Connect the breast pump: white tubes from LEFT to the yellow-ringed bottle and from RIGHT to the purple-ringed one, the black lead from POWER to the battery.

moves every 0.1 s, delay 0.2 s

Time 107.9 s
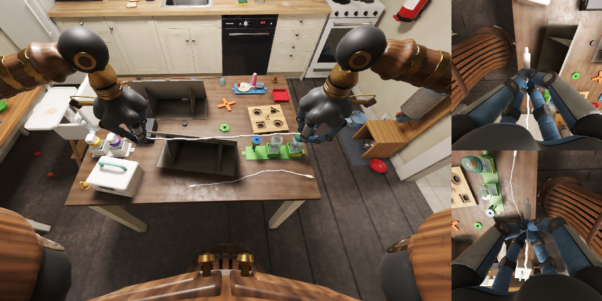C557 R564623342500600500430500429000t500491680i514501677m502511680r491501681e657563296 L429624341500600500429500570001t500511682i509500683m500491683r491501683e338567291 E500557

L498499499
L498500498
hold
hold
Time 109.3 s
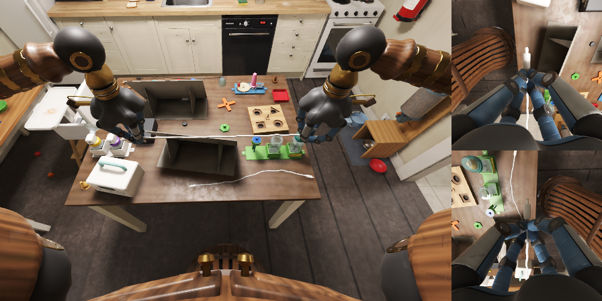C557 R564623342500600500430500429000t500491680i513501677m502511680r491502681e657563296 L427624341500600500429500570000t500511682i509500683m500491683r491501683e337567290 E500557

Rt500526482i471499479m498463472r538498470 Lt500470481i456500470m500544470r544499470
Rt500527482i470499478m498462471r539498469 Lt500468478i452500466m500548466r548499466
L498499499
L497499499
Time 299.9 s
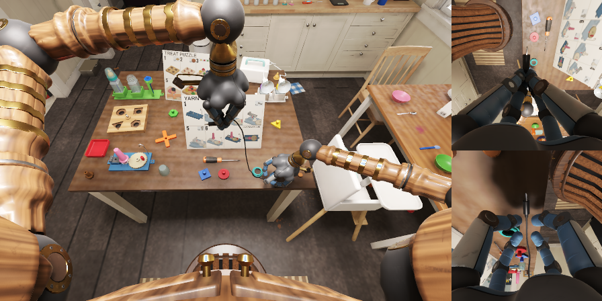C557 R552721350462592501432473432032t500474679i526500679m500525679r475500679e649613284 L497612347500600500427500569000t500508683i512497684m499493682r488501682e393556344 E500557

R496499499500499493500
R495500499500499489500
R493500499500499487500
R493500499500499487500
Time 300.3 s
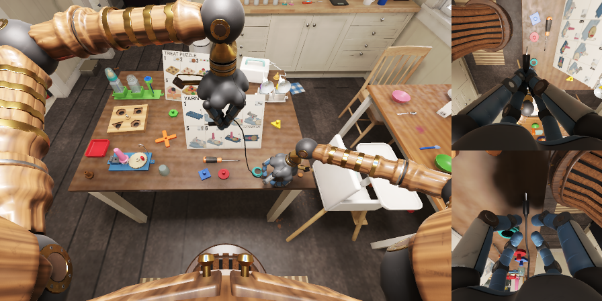C557 R552721350469595500431478431032t500474679i526500679m500525679r475500679e648612288 L497612347500600500427500569000t500508683i512497684m499493682r488501682e393556344 E500557

R494502500501499488500
R495505499501499490500
R497509498500499493500
R498512499
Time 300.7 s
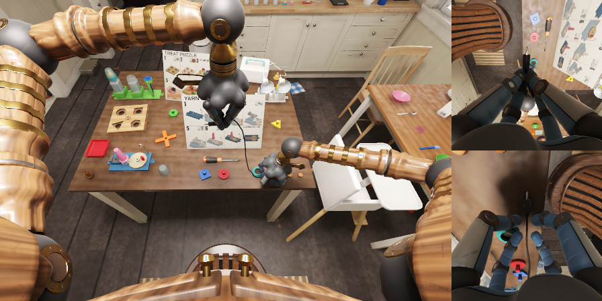C557 R550722350487599501429491430032t500474679i526500679m500525679r475500679e642611298 L497612347500600500427500569000t500508683i512497684m499493682r488501682e394555344 E500557

R498510499500500499500
R499507499
R500503499
Rr499500500
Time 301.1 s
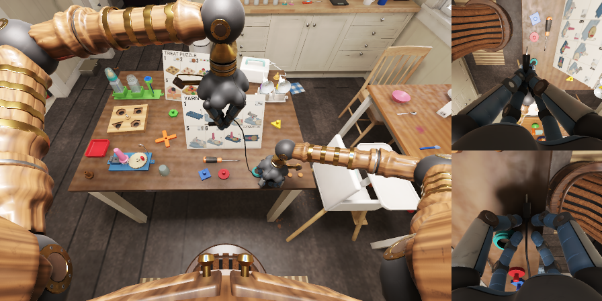C557 R550727350492600500429494430032t500474679i526500679m500525679r475500679e638613302 L497612347500600500427500569000t500508683i512497684m499493682r488501682e394555344 E500557

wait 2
Rt500505500i494500500m500495500r504500500
hold
Rt500505500i494500500m500494500r505500500
Rt500505500i494500499m500494499r505500500
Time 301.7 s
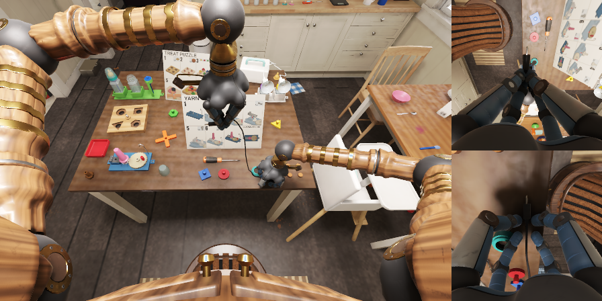C557 R550727350492600501429494430030t500475679i525500679m500525679r475500679e638614302 L497612347500600500427500569000t500508683i512497684m499493682r488501682e394555344 E500557

Rt500505500i494500500m500494500r505500500
Rt500505500i494500500m500494500r505500500
Rt500505500i494500500m500495500r505500500
Rt500505500i494500500m500494500r505500500
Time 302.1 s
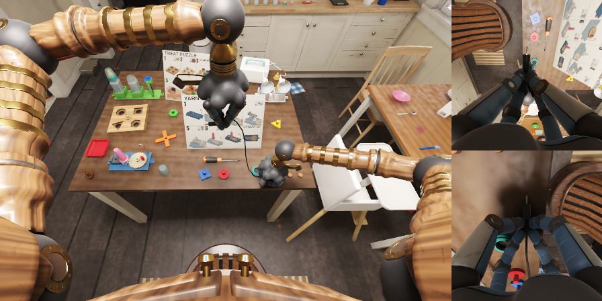C557 R550727350492600501429494430015t500482679i517500679m500517679r481500679e638614302 L497612347500600500427500569000t500508683i512497684m499493682r488501682e394555344 E500557

Rt500505500i494500500m500494500r506500500
Rt500506500i492500500m500493499r506500500
Rt500507499i491500499m500491500r507500499
Rt500508498i490500498m500490499r509500500
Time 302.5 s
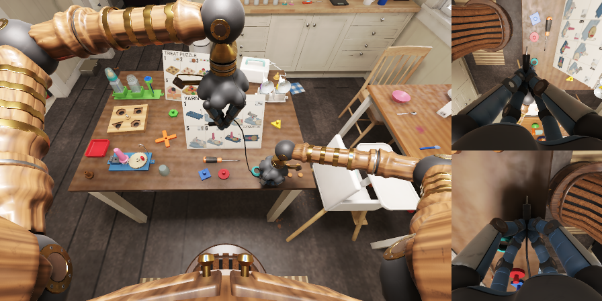C557 R550727350492600501429494430005t500488680i512500681m500512680r486500680e638614302 L497612347500600500427500569000t500508683i512497684m499493682r488501682e394555344 E500557

Rt500509499i494500498r510500500
Rt500506497i492500497r511500498
Rt500517490i476500488m500475487r523500487
Rt500526483i462499477m500461476r537500476
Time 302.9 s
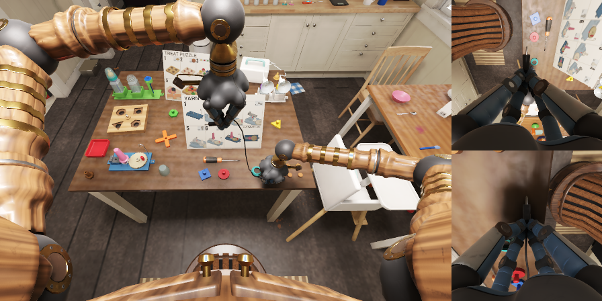C557 R550727350492600501429495430002t500489683i510500683m500511684r489500684e638614302 L497612347500600500427500569000t500508683i512497684m499493682r488501682e394556344 E500557

Rt500532478i453500467m500452466r545500466
hold
hold
hold
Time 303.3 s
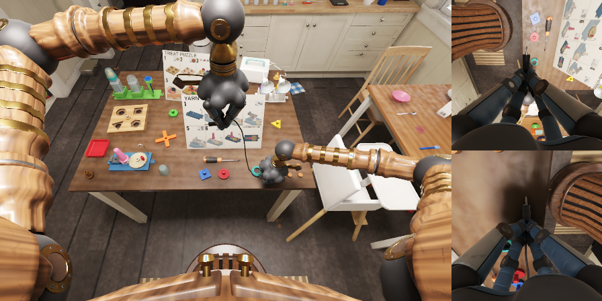C557 R550727350492600501429494430000t500490682i508500683m499510684r490500683e638614302 L497612347500600500427500569000t500508683i512497684m499493682r488501682e394556344 E500557

hold
hold
hold
hold
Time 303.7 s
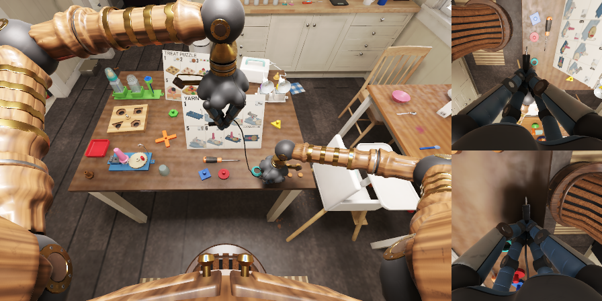C557 R550727350492600500429494430000t500491681i508500683m499510684r490500683e638614302 L497612347500600500427500569000t500508683i512497684m499493682r488501682e394556344 E500557

R499496499 L499500499
R499491499 L498501498
R501481498t500526483i462500475m501460474r538500474e503487505 L493502498
R502470497500500499500t500520488i471500483m501469482r529500482e507481505 L487503497
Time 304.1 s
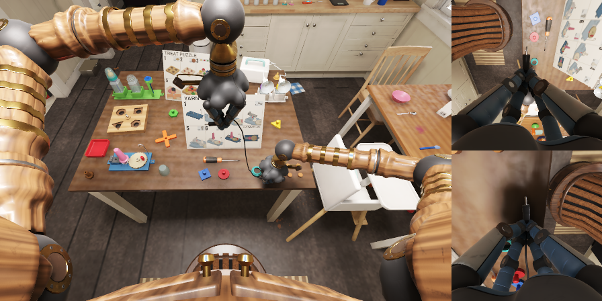C557 R550726350492600501429494430000t500491681i508500683m499510684r490500683e638613302 L497612347500600500427500569000t500508683i512497684m499493682r488501682e394556344 E500557

R503459496t500517490i475500486m501473485r525500485 L478504496
R505452496t500519489i472500485m501471484r527500484 L471505496e476511488
R507448495499500499500t500522487i468500481m501467480r531500481 L466504496
R507447495499499498500t500524485i464500478m501463477r535500477 L464505496
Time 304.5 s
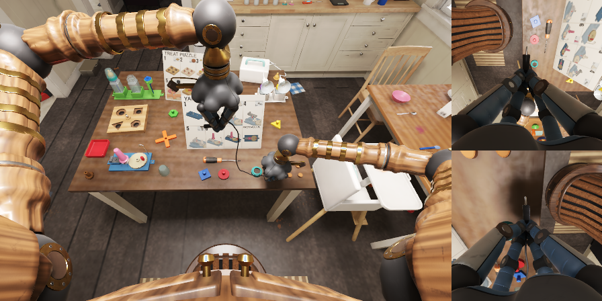C557 R551714349492600501429495430000t500491681i508500683m499510684r490500683e642606302 L491614346500600500427500569000t500508683i512497684m499493682r488501682e388557341 E500557

R507447494499499498500t500526483i460500475m501459474r539501474 L463505496
R508446495t500529481i457500471m501456470r542500470 L462504496
R508446495499500499500t500531478i454500467m501452466r545501466 L463504496500501501500
R508446494499500498500t500531479r545501467 L463505496
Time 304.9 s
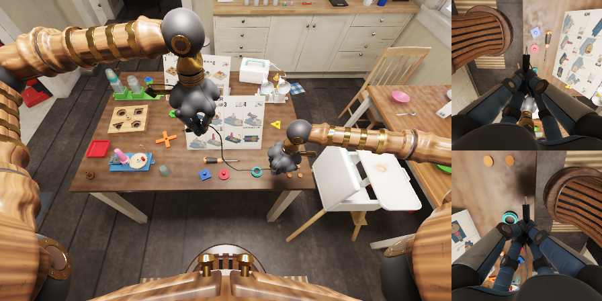C557 R555692347494600501429497429000t500491681i508500683m499509684r490499683e648593302 L476618345501600500427500569000t500508683i512497684m499493682r488501682e374562333 E500557

R508446494m501453467 L463505496
R508446495499500499500 L463505496
R508446495499499498500e505464499 L463504495e471486467
R508446495e504462499 L463504495e472485468
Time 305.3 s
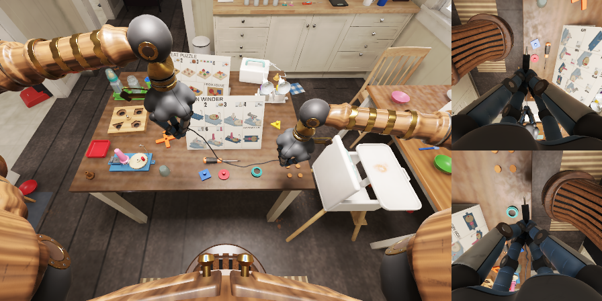C557 R559669345496600501429498429000t500491681i508499683m499509683r490499683e653578300 L460620344500600501428500569000t500508683i512497684m499493682r488501682e359564321 E500557

R507445495499500499500 L463504496t500478489i469503483m501526486r527499484
R508446495499500499500 L464504496499501500500t500479489i471503484m501524487r525499485
R507453495499500499500 L468504496i471503485
R506460496499500499500e500475496 L473503497t500478489i469503483m501525486r526498484
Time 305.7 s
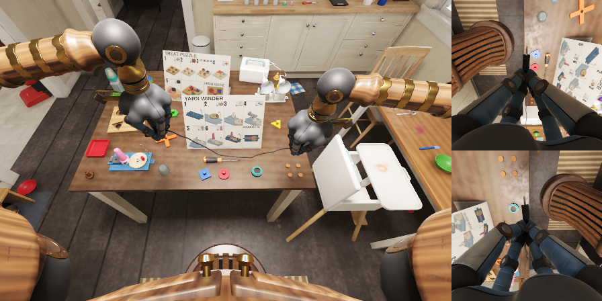C557 R563643344498600501429500429000t500491681i508499683m499509683r490499683e657561297 L444621343500600501428500569000t500508683i512497684m499493682r488501682e347560306 E500557

R505471498e498479498 L481502498t500479489i471503484m501523487r525498485
R504481499499500499500e499488500 L488501498
R502491499e499497502 L495500499
Rt500526484i462501476m501461475r538501475e498498503 L499500499
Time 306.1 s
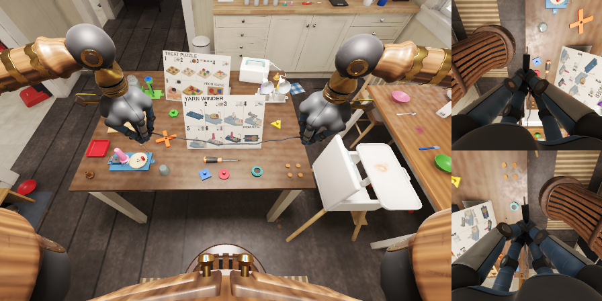C557 R565626342500600501430500429000t500491681i508499683m499509683r490499683e658550294 L432623342500600500429501570000t500509683i512497684m499494682r488502682e340562294 E500557

Rt500520489i471501484m501470483r529501483
Rt500517490i475501486m501474486r526501486
hold
Ri474500486
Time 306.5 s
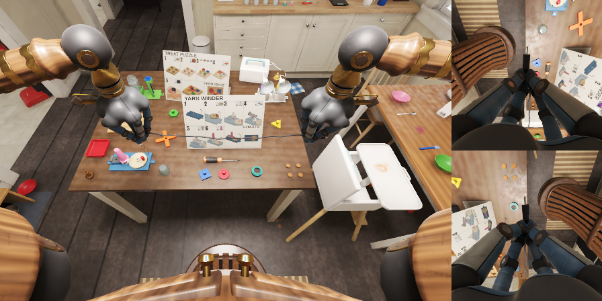C557 R566624342501600500430500429000t500491682i508500683m499509683r490499684e658548294 L430623342500600500429500570000t500509683i512497684m499494682r488502682e339562293 E500557

hold
L501499499
hold
hold
